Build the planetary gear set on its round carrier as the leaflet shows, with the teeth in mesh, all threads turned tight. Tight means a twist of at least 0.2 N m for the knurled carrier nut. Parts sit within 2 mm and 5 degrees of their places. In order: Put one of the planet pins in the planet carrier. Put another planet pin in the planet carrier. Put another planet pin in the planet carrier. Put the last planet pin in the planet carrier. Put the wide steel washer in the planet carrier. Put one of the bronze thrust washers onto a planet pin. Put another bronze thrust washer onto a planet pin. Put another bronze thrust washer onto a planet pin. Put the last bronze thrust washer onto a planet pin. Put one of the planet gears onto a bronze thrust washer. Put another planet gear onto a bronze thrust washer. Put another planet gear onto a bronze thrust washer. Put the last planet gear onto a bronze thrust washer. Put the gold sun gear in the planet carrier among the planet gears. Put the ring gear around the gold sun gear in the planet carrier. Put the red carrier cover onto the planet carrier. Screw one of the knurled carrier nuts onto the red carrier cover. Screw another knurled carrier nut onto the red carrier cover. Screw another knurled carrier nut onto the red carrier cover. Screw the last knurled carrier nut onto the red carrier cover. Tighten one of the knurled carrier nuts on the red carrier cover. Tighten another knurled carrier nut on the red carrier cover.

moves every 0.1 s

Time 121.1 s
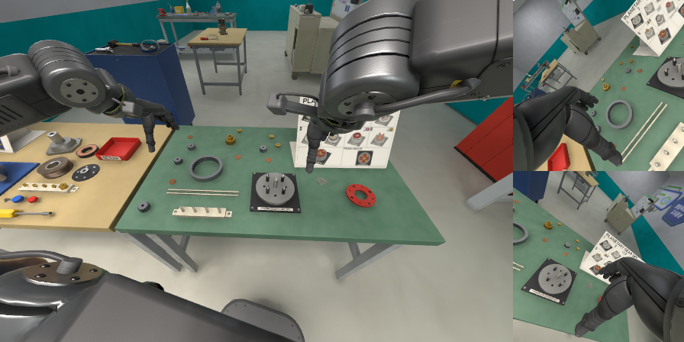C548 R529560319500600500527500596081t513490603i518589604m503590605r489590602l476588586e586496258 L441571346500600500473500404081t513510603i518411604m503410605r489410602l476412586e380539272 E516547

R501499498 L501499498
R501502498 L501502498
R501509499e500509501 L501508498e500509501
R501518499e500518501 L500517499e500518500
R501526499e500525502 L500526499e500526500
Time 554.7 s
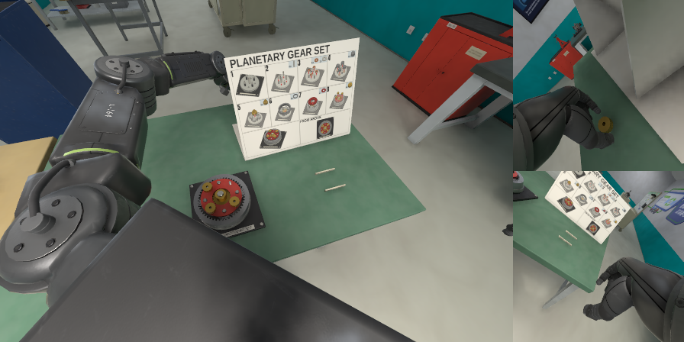C558 R611579264500600500485500599025t512513605i512566606m505536562r491533555l482533550e614563172 L490619406500600500407500464025t513487605i513434605m505463562r492466555l482467550e435556336 E527557

hold
hold
Lt500496500i500503500
Lt500494500i500505500
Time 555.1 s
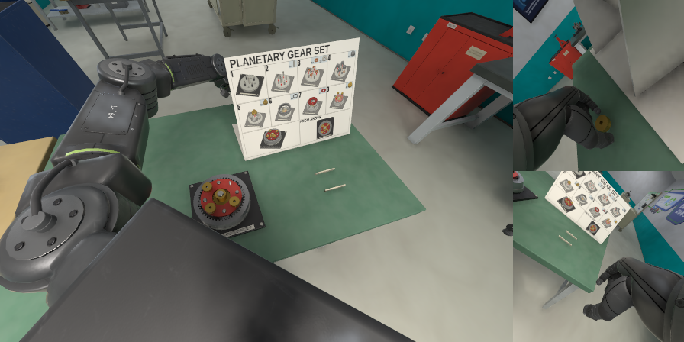C558 R611579264500600500485500599025t512513605i512566606m505536562r491533555l482533550e614563172 L490621406500600500407500464023t513485605i513436605m505463562r492466555l482467550e436557336 E527557

hold
Lt500495500i500505500
Lt500495500i500504500
Lt500495500i500504500
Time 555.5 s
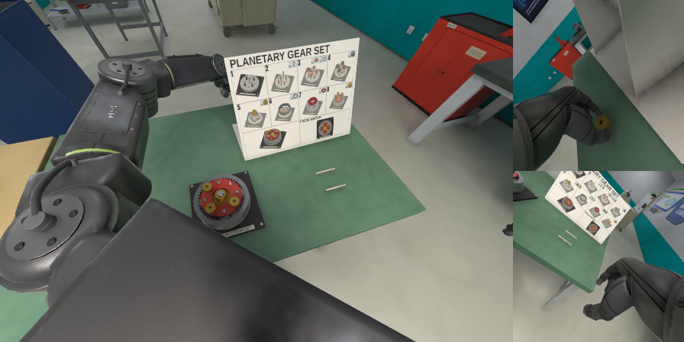C558 R611579264500600500485500599025t512513605i512566606m505536562r491533555l482533550e614563172 L490621406500600500407500464014t513479605i513441605m505463562r492466555l482467550e436557336 E527557

Lt500495499i500504500
Lt500495499i500504500
Lt500497499i500503499
Lt500492498i501508498m500500498r500500498l500500499
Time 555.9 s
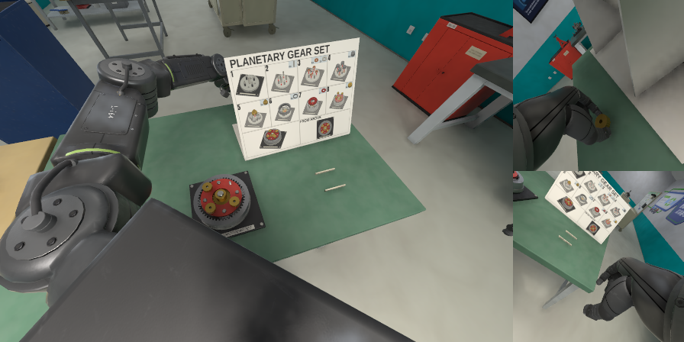C558 R611579264500600500485500599025t512513605i512566606m505536562r491533555l482533550e614563172 L490621406500600500407500464012t513477605i513442605m505463562r492466555l482467550e436557336 E527557

Lt501486496i502514496m500500497l500500498
Lt501485496i502514496r500500497
Li502514496m500500497l501500498
Lr500500498l501500498
Lm500500497r500500498
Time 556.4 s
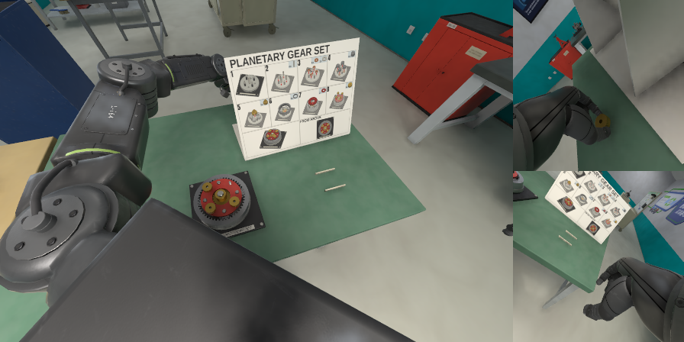C558 R611579264500600500485500599025t512513605i512566606m505536562r491533555l482533550e614563172 L490621406500600500407500464010t513476604i513443605m505463558r492466552l483467547e436557336 E527557

Lr500500498l500500498
hold
Lm500500498r500500498l500500498
L499498499
L499491499
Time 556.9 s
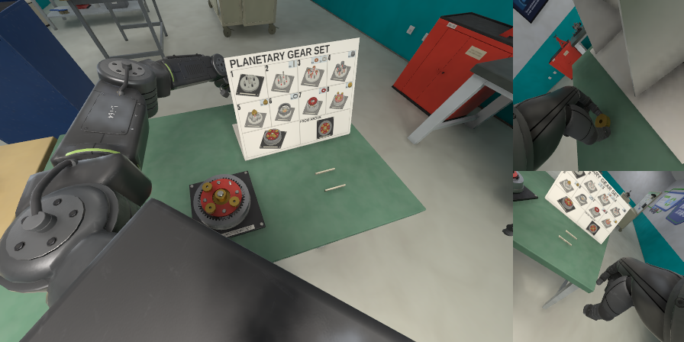C558 R611579264500600500485500599025t512513605i512566606m505536562r491533555l482533550e614563172 L490621406500600500407500464010t513476604i513443605m505463555r492466549l482467544e436557336 E527557

L498482498m500500498r500499498l500499499
L493477495
L485476490e481484494
L473480483e468483487
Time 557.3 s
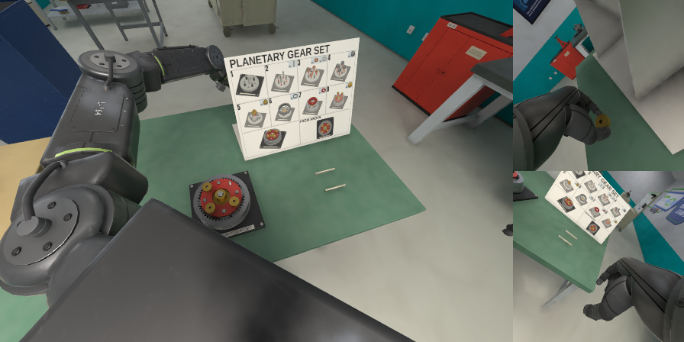C558 R611579264500600500485500599025t512513605i512566606m505536562r491533555l482533550e614563172 L487613404500600500407500464010t513476604i513443605m505463553r492465548l482466543e431553335 E527557

L462483476
L455486472m500499499r499499499l500499499
L453487470
L454486468
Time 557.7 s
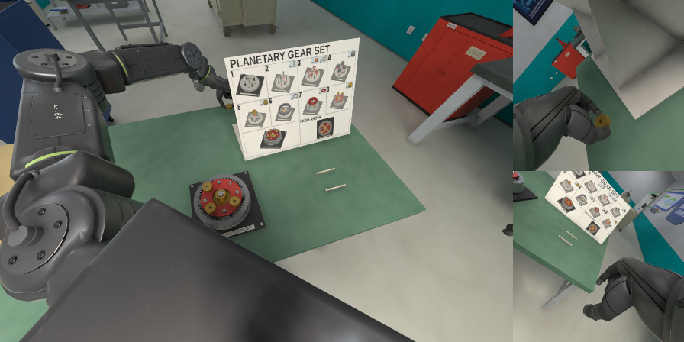C558 R611579264500600500485500599025t512513605i512566606m505536562r491533555l482533550e614563172 L472608395500600501407500464011t513476604i513443605m505462552r491465547l482465543e415549327 E527557

L456485465
L461484460
L466483456
L474481453499499500500
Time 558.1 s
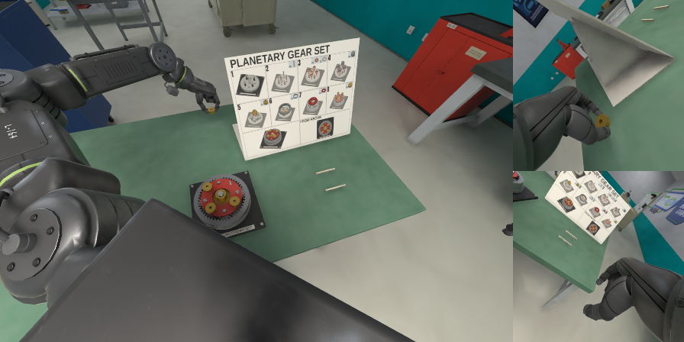C558 R611579264500600500485500599025t512513605i512566606m505536562r491533555l482533550e614563172 L459603381500600501407501463011t513476604i513443605m505462552r491464547l482465543e400550314 E527557

L481480450499498500500
L489480448499497500500
L495479446499497500500
L501479445499497500500t502486496r500499500e483520464
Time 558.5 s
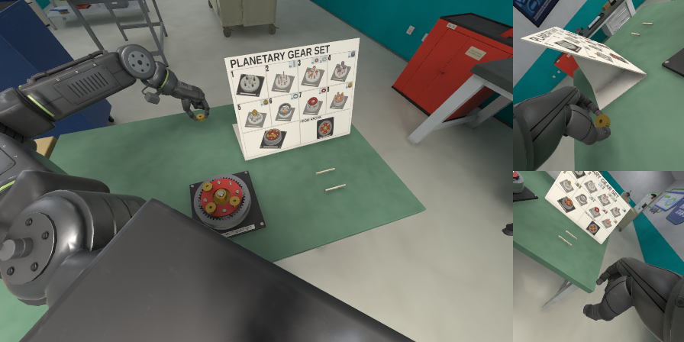C558 R611579264500600500485500599025t512513605i512566606m505536562r491533555l482533550e614563173 L456596363500600501408501460011t513476604i513443605m505462552r491464547l482465543e389556299 E527557

L504479446499497500500
L505481447499497500500
L505482450499497500500
L504485458
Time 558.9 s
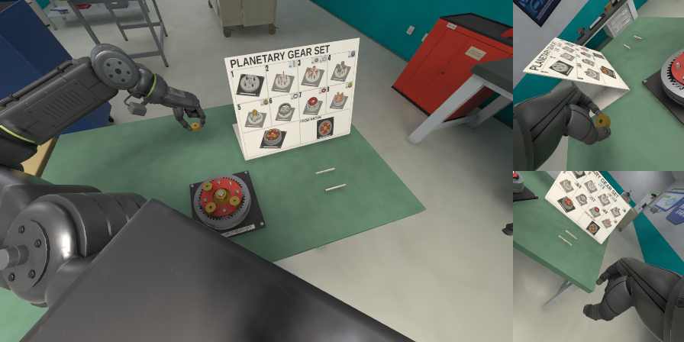C558 R611579264500600500485500599025t512513605i512566606m505536562r491533555l482533550e614563173 L457589345500600501410501456011t513476604i513443605m505462552r491464547l482465543e384563287 E527557

L503488468499499500500
L502493481
hold
hold
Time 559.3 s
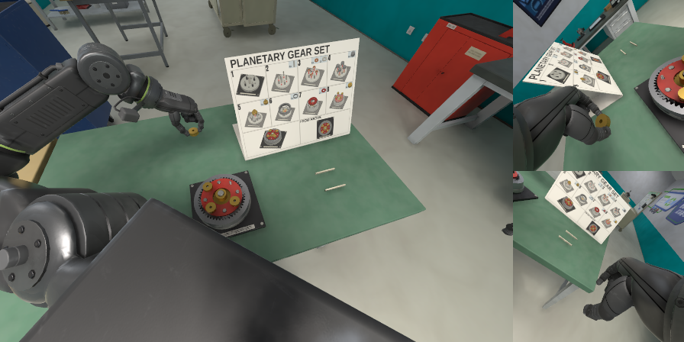C558 R611579264500600500485500599025t512513605i512566606m505536562r491533555l482533550e614563173 L458587339500600500410500456011t513476604i513443605m505462552r491464547l482465543e383564283 E527557

hold
hold
B498501506
B494501517
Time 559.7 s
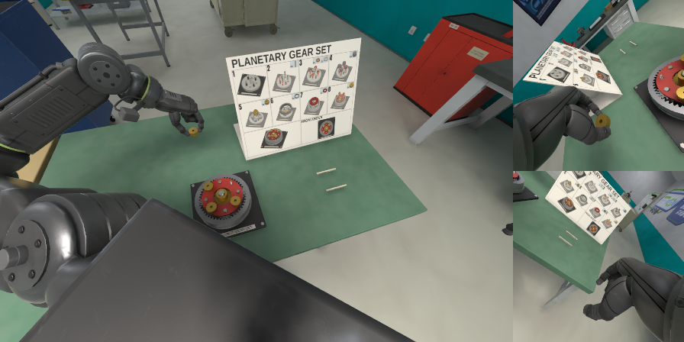C558 R611580264500600500485500599025t512513605i512566606m505536562r491533555l482533550e614563172 L458587339500600500410500456011t513476604i513443605m505462552r491464547l482465543e383564284 E527557

B490502529
B486503541
B483504551
B480504560
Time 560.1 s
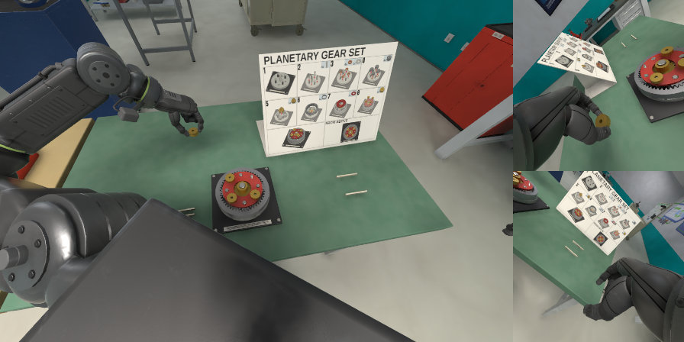C558 R611579264500600501485499599025t512513605i512566606m505536562r491533555l482533550e614563171 L458587339500600500410500456011t513476604i513443605m505462552r491464547l482465543e385564286 E527557

B478504567
B476504573
B474505577
B473505578
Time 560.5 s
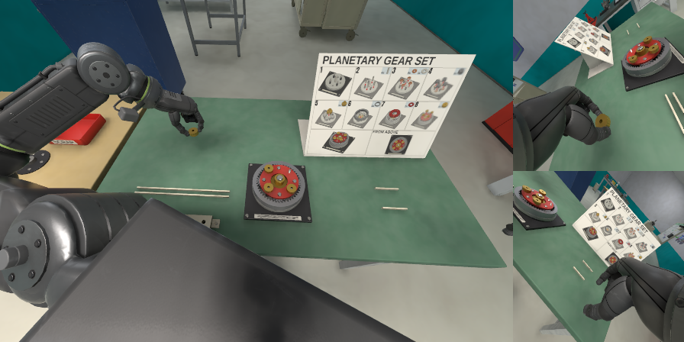C558 R611579264500600500485500599025t512513605i512566606m505536562r491533555l482533550e613563170 L458587339500600500410500456011t513476604i513443605m505462552r491464547l482465543e386564287 E527557

B474505577
B475504575
B476504571
B478504565
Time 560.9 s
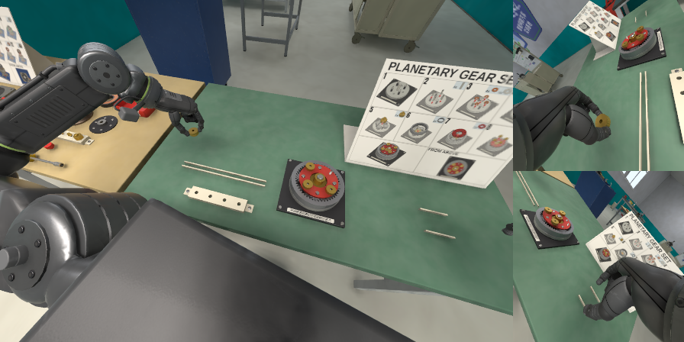C558 R611579264500600500485500599025t512513605i512566606m505536562r491533555l482533550e614563171 L458587339500600500410500456011t513476604i513443605m505462552r491464547l482465543e386564287 E527557

B482504556
B485503546
B488503536
B492502524
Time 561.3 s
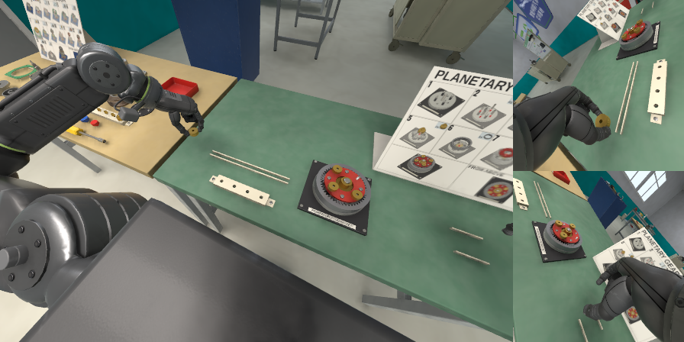C558 R611579264500600500485500599025t512513605i512566606m505536562r491533555l482533550e614563172 L458587339500600500410501456011t513476604i513443605m505462552r491464547l482465543e384564285 E527557

B496501512
hold
hold
hold
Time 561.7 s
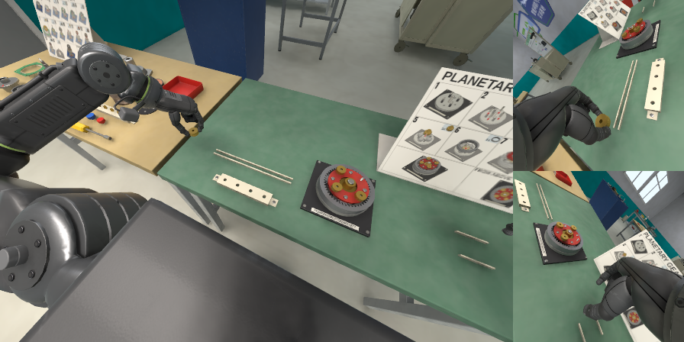C558 R611579264500600500485500599025t512513605i512566606m505536562r491533555l482533550e614563173 L458587339500600500410500456011t513476604i513443605m505462552r491464547l482465543e383564283 E527557

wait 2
E496500
E476500
E445500
E414500
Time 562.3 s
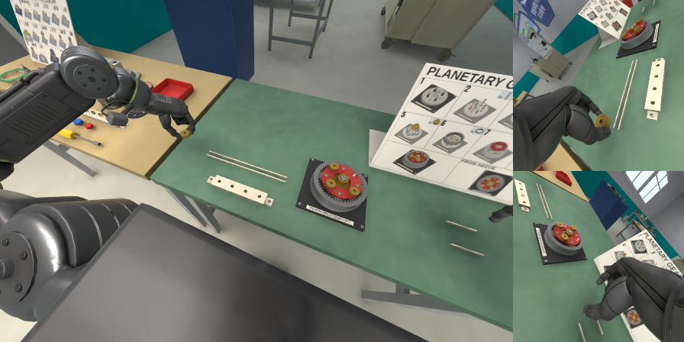C558 R608579274500600500477500597025t512513605i512566606m505536562r491533555l482533550e619563183 L449587335500600500414500448011t513476604i513443605m505462552r491464547l482465543e380564273 E522557

E396500
E398500
E420500
hold
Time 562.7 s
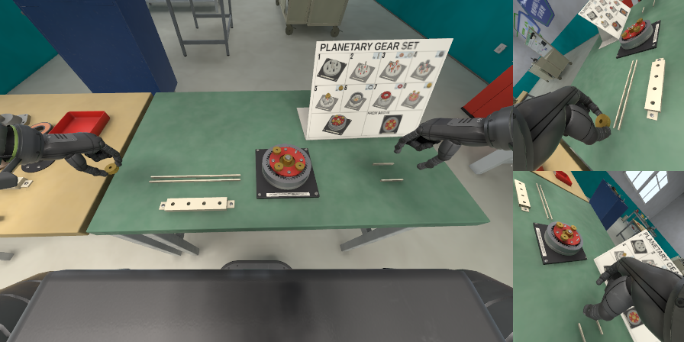C558 R583579314500600500439500579025t512513605i512566606m505536562r491533555l482533550e630563235 L413587305500600500443500418011t513476604i513443605m505462552r491464547l482465543e375564220 E498557

Lt503486496i501514496
hold
hold
hold
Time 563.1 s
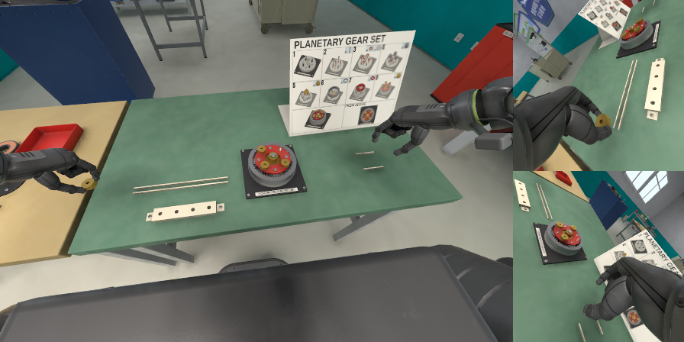C558 R577579320500600500433500575025t512513605i512566606m505536562r491533555l482533550e630563244 L408587298500600500449500414011t515476605i512444605m505462552r491464547l482465543e376564211 E493557

hold
Lt499486496
L503499501
L511500506500499500500
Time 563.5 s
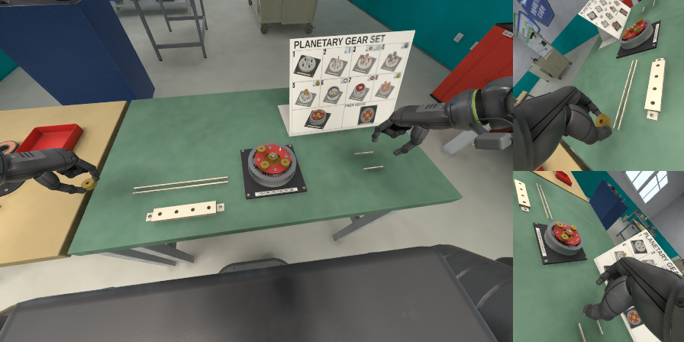C558 R577579320500600500433500575025t512513605i512566606m505536562r491533555l482533550e630563245 L409587298500600500449500414011t515476605i512444605m505462552r491464547l482465543e376564211 E493557

L523500512500498500500
L537501520500497500500
L547501526500497500500
L554503529500496500500
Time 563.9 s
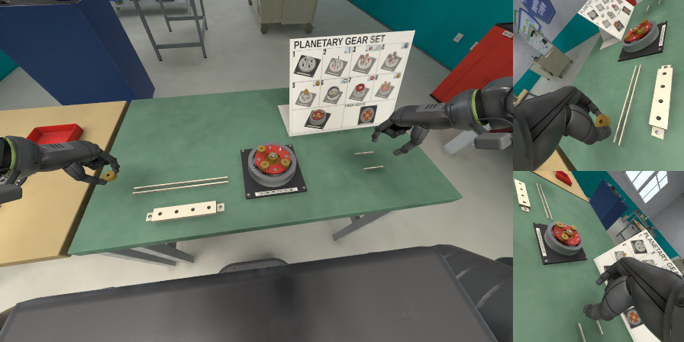C558 R577579320500600500433500575025t512513605i512566606m505536562r491533555l482533550e630563245 L419587305500600500452500412011t514476605i512444605m505462552r491464547l482465543e373558221 E493557

L557504529501495500500
L558504528501494499500
L559505527501492499500e510468573
L561505524501491499500e518468576
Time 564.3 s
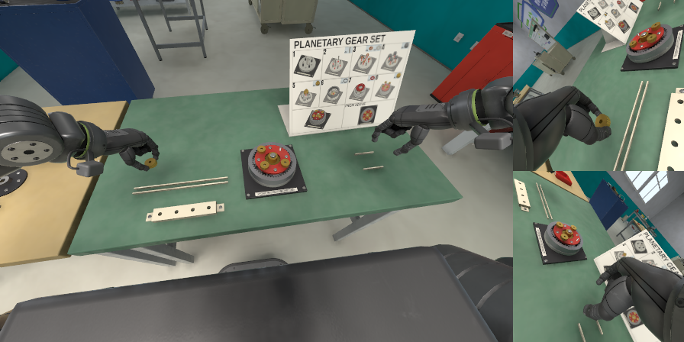C558 R577579320500600500433500575025t512513605i512566606m505536562r491533555l482533550e630563244 L439589315500600499458499409011t514476605i512444605m505462552r491464547l482465543e373547244 E493557

L562506522501489500500e526469578
L563506519501488500500e535474578
L563507518501487499500e546479577
L563507517501487499500e552484572
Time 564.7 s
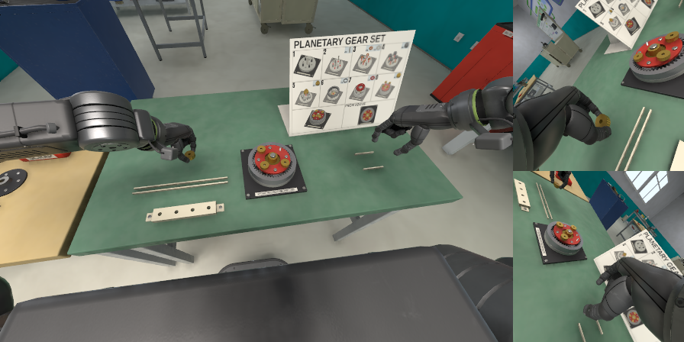C558 R577579319500600500433500575025t512513605i512566606m505536562r491533555l482533550e630563244 L461592322499600499471499404011t514476605i512444605m505462552r491464547l482465543e384537272 E493557

L563506517501487499500t499486496e560483566
L563506517501487499500e571476558
L563505517501487499500e578466547
L563505517502487500500e583465537
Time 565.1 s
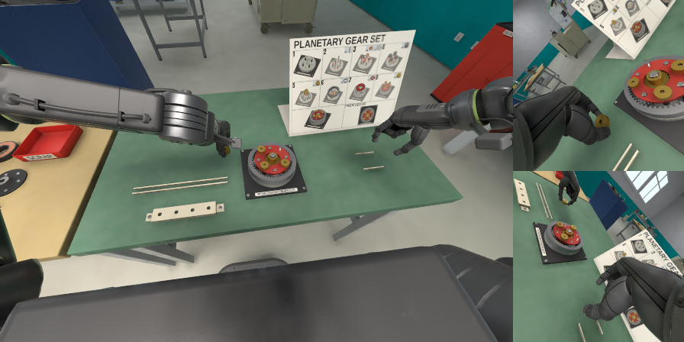C558 R577579319500600500433500575025t512513605i512566606m505536562r491533555l482533550e630563244 L483594329500600499486499401011t513476604i512443605m505462552r491464547l482465543e408529293 E493557

L562504517502487500500e586469527
L562503518501487500500e583480520
L561502518501487499500
L560501517501487499500
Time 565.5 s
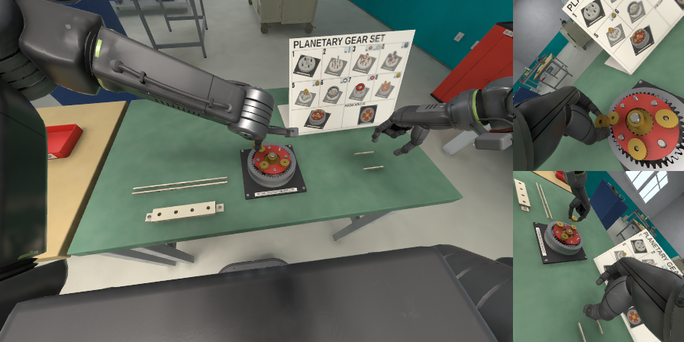C558 R577579319500600500433500575025t512513605i512566606m505536562r491533555l482533550e629563244 L505596335499600499502499400011t512476604i512443605m505462552r491464547l482465543e436521302 E493557

L552504514501489499500e554526515
L536509509501492499500e534534514
L519514505e517534512
Le507521507
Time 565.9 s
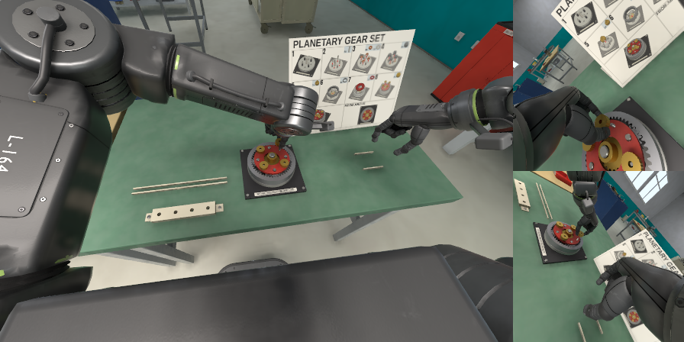C558 R577579319500600500433500575025t512513605i512566606m505536562r491533555l482533550e629563244 L519599339500600499513499401011t512476604i512443605m505462552r491464547l482465543e450531306 E493557

L501505500501499500500
hold
hold
L499499499
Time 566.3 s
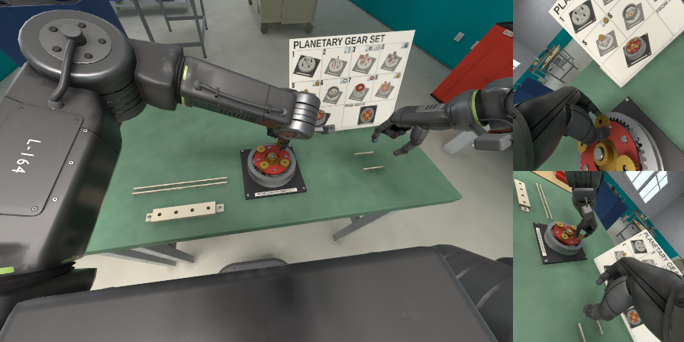C558 R577580319500600500433499575025t512513605i512566606m505536562r491533555l482533550e629563244 L520601340500600500514500401011t512476604i512443605m505462552r491464547l482465543e451533307 E493557

hold
hold
L497498499
hold
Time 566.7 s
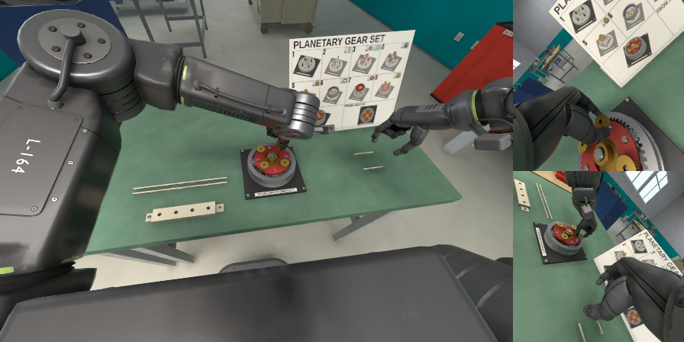C558 R577580319500600500433499575025t512513605i512566606m505536562r491533555l482533550e629563244 L520601340500600500514500401011t512476604i512443605m505462552r491464547l482465543e451533307 E493557

hold
hold
hold
L500501498
L500503498e500509502
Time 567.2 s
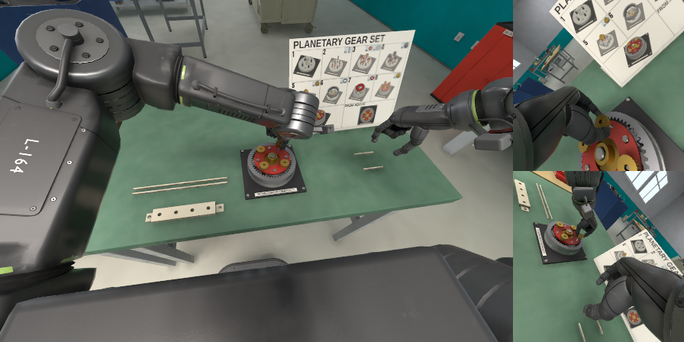C558 R577580319500600500433499575025t512513605i512566606m505536562r491533555l482533550e629563244 L520601340500600500514500401011t512476604i512443605m505462552r491464547l482465543e450533307 E493557

L500505498e499513503
L500506498t502486496i502515496e498516504
L499506499
L499506499
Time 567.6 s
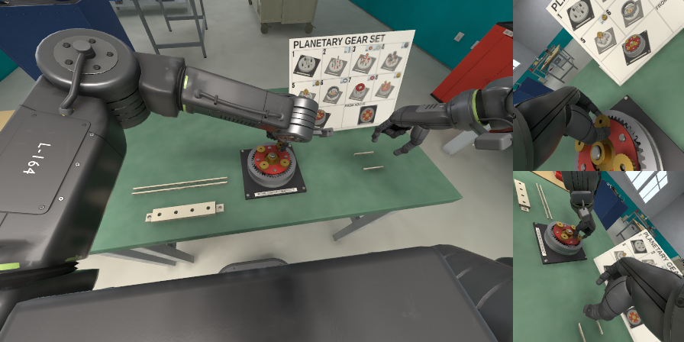C558 R577580319500600500433499575025t512513605i512566606m505536562r491533555l482533550e629563244 L520603339500600500514500401011t513476605i512444605m505462552r491464547l482465543e450537308 E493557

hold
hold
L499500499
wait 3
L498500500500503499500e498496499
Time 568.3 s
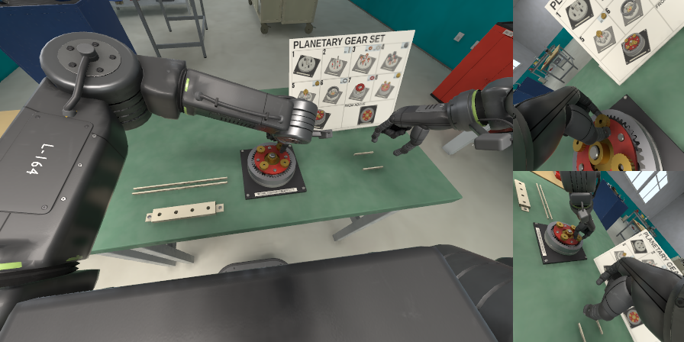C558 R577580319500600500433499575025t512513605i512566606m505536562r491533555l482533550e629563244 L520604339500600500513500401011t513476605i512444605m505462552r491464547l482465543e450538308 E493557

L498500500500521499500e487487497
L498500500500541500500
L499500500500555500500
L499500500500561500500
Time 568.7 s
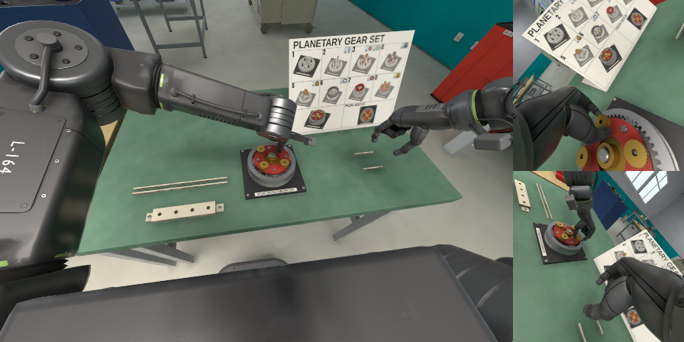C558 R577580319500600500433499575025t512513605i512566606m505536562r491533555l482533550e629563244 L520604340499600499466499406011t514477605i512444605m505462552r491464547l482465543e442535308 E493557

L499500499500563499500
L499500499500563499500
L500500499500561499500
L500499500500560498500
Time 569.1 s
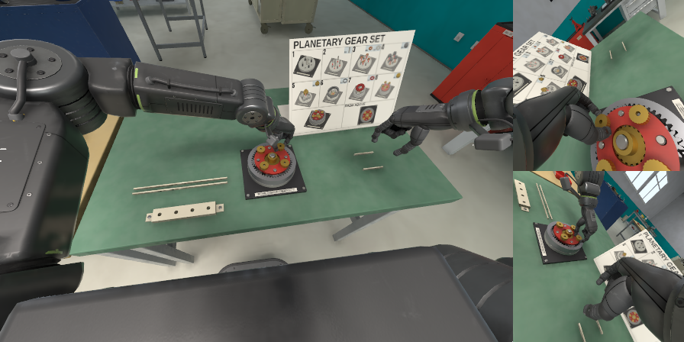C558 R577580319500600500433499575025t512513605i512566606m505536562r491533555l482533550e629563244 L520604340498600500411498454011t514476605i512444605m505462552r491464547l482465543e431539307 E493557

L500500500500560498500t499486496
L500500499500562498500
L500500499499563498500e530536507
L500500498499561498500
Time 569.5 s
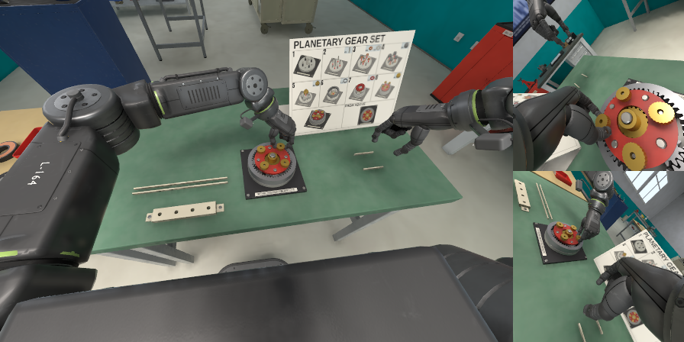C558 R577579319500600500433499575025t512513605i512566606m505536562r491533555l482533550e630563244 L520604340499600500403499526011t515476605i512444605m505462552r491464547l482465543e434554309 E493557

L501499498499544498500
L500499498499522499500t498488497i502512497
L500500498500489500500t499495499i501504499e493494500
L500500499500463501500t500499500i500499500
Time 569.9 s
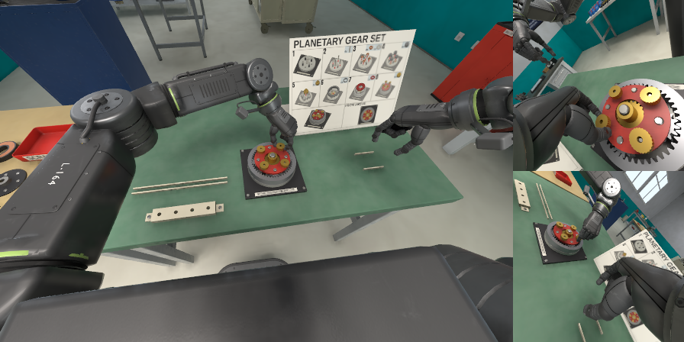C558 R577579319500600500433499575025t512513605i512566606m505536562r491533555l482533550e629563244 L520603340499600500409499542012t514478605i513444605m505462552r491464547l482465543e441556310 E493557

L499500499501446500500t501501500i500498500
L499499499500440499500t501501500i499498500
L499499498500441498500t501502500i500498500e485449492
L499498498500444498500i500498500
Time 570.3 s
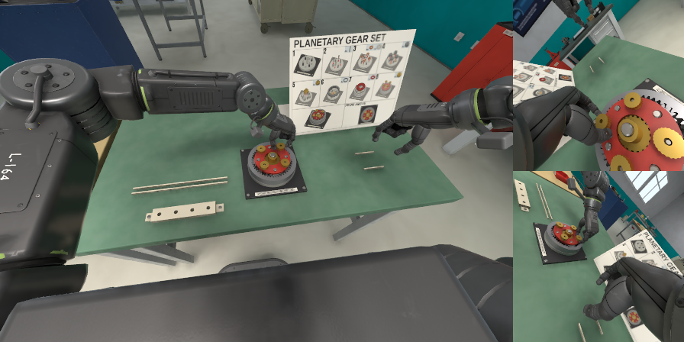C558 R577579319500600500433500575025t512513605i512566606m505536562r491533555l482533550e630563244 L520604340499600500404499473016t514480605i512441605m505462552r491464547l482465543e431545307 E493557

L499498498500444499500i500499500e511456494
L499499498500442499500
L499499499501439499500t500501500m500501504r500500502l500501501
L499498501502438499500t498498499i500501500m500502508r500502505l500502504
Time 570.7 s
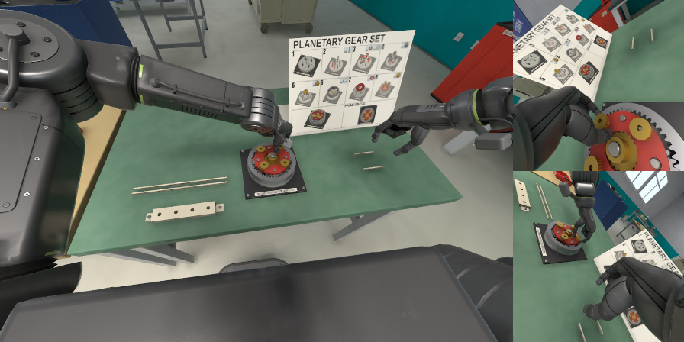C558 R577579319500600500433500575025t512513605i512566606m505536562r491533555l482533550e629563244 L520604340500600498444499417016t514480605i512441605m505463554r491464548l482466543e436533306 E493557

L500498500502437500500t498493499i500505500m500501510r500503508l501502507e541496503
L500498500502438501500t499494500e543511506
L500498499501451501500t500501500i500505500e534519506
L499499498501471501500t502496499i501503499m500500501
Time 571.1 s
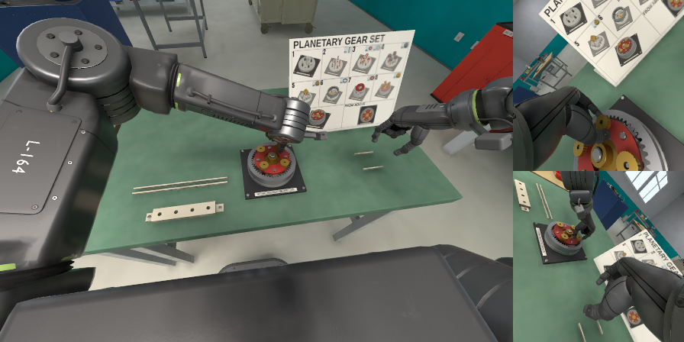C558 R577579319500600500433499575025t512513605i512566606m505536562r491533555l482533550e629563244 L520604340501600500508500400013t511480605i512444606m505463563r491467555l482467549e448535308 E493557

Lt503490497i501508498m500500498r500499499l500500499
Lt503483495i502512496m500500497r500500497l500500498
L499499499500499500500t502487497i501509498
Lt502493499i501505499m500500497r500500498l501500498
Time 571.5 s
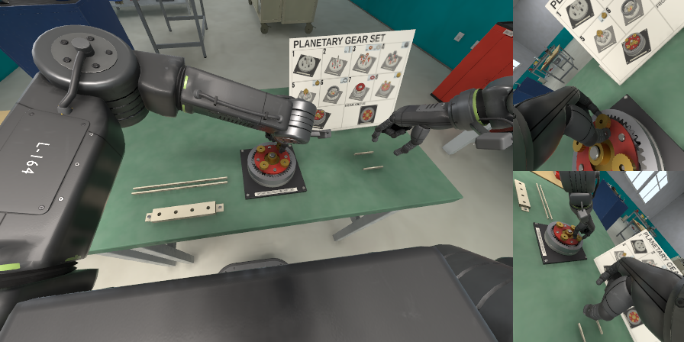C558 R577579319500600500433499575025t512513605i512566606m505536562r491533555l482533550e629563244 L519604340500600500514500401011t512478604i513445605m505463560r491467553l482467548e450537308 E493557

L500499500500513500500t501493499m500500497r500500498l501499498e492496499
L500499500500533500500r500500498
L499499499500551500500m500500497r500500498l500500498e462495497
L499499499500559500500t502490498i501507498r500500498l500500498
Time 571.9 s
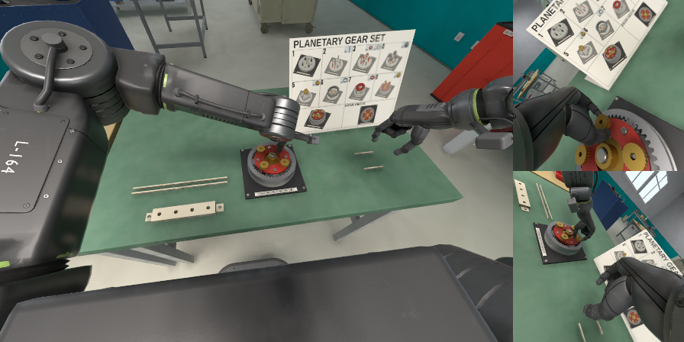C558 R577579319500600500433499575025t512513605i512566606m505536562r491533555l482533550e629563244 L520604340500600500473500404012t512478605i513444605m505463556r492467551l482467545e443536308 E493557

L499499499500562500500t502489497i501509498m500500497r500500498
L500499499500562499500t501488497i501511497r500499498
L500499499500561499500t501487496i502513496l500499499
L500499499500559498500t500486496i502514496m500499499
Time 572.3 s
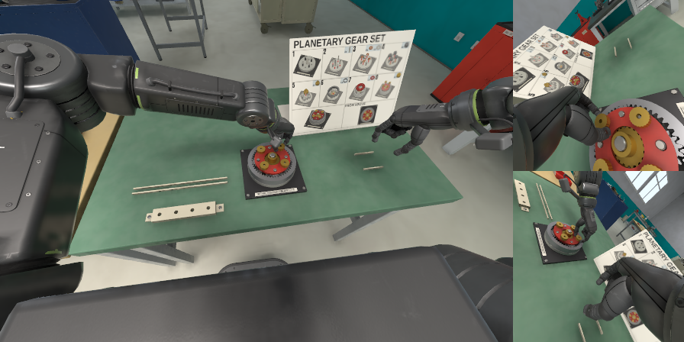C558 R577579319500600500433499575025t512513605i512566606m505536562r491533555l482533550e630563244 L520604340498600500415498448011t513477604i512444605m506463554r492466549l482466544e432538306 E493557

L500499499500558498500i503515496m500499499r500499499l500499499
L500499499500559498500m500499499r500499499
L500499499500561499500t501485496l500499499e522543507
L500499498499563499500r500499499e538528507
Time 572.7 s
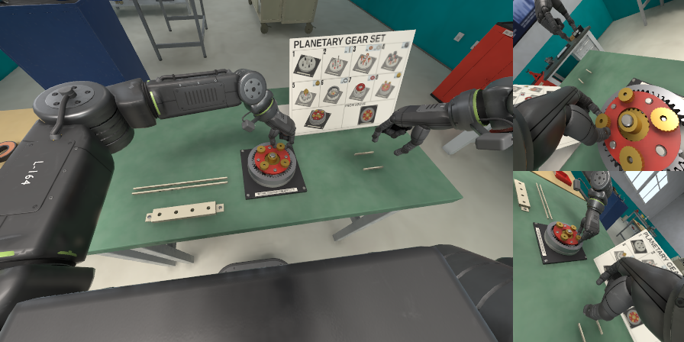C558 R577579319500600500433499575025t512513605i512566606m505536562r491533555l482533550e630563244 L520604340499600500401499516011t513477604i514444606m506462553r492465548l482465543e433553308 E493557

L500499497499554499500
L500499497500534499500
L500499498500505499500t500492498i500508498
L499499498501475501500t500499500i500501500e480490498
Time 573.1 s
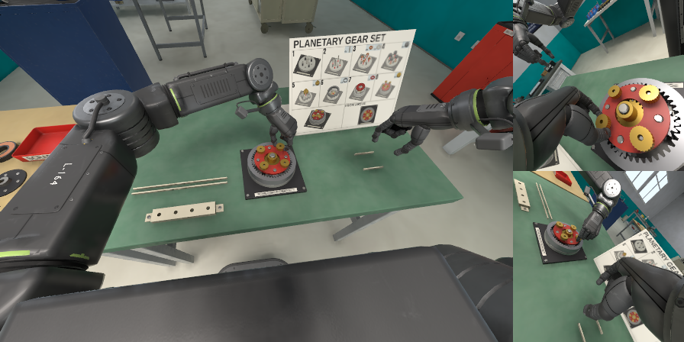C558 R577579319500600500433500575025t512513605i512566606m505536562r491533555l482533550e629563244 L520604339500600499412501547012t512478605i513445605m506462553r492464547l482465543e442557309 E493557

L499499499501453501500t500500499i500498500
L499499499501442501500t501500500i500497500
L499499499500440499500t501501500i500497500e478453492
L499499498500442498500t501502500i500497500
